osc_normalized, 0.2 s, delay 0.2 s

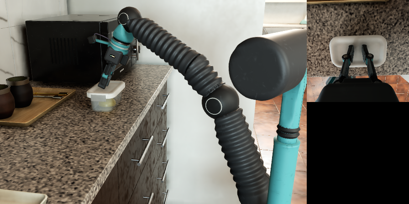R 584 255 984, 30 29 -91, 71 -70 2, 23. Camera -418 728 1274, 79 -53 -31, -56 -83 -1

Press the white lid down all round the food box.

[-0.002, 0.001, 0.023, 0.000, 0.000, 0.000, 0.53]
